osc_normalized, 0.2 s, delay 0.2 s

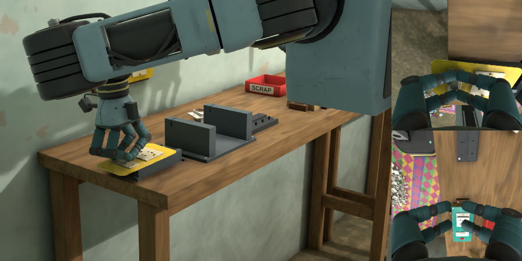R 393 -432 144, 0 0 -100, 100 0 0, 14, tips 19 -15 109, 19 15 109, -19 15 109, -19 -15 110. L 449 146 26, -11 -5 -99, 5 -100 4, 0, tips 19 5 109, 19 -7 109, -19 -5 108, -19 5 109. Base. Camera -313 898 434, 59 -75 -31, -79 -62 0

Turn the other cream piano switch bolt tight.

[0.000, 0.000, 0.000, 0.000, 0.000, 0.000, 0.76, 0.000, 0.000, 0.000, 0.000, 0.000, 0.000, 0.000, 0.000, 0.000, 0.000, 0.000, 0.000, -0.004, 0.002, -0.003, 0.003, -0.001, -0.015, 1.00, 0.000, 0.000, 0.000, 0.000, 0.000, 0.000, 0.000, 0.000, 0.000, 0.000, 0.000, 0.000, 0.000, 0.000, 0.000]
